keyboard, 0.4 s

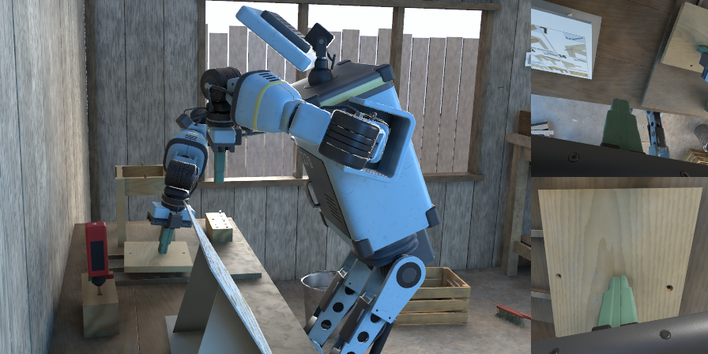R -258 549 1642, -23 97 5, 87 19 45, 0. L -96 302 1408, -3 99 11, -22 -12 97, 0. Base. Camera 1405, 0 21 98, 100 -2 0

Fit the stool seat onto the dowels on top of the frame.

R> d47 f4 w11
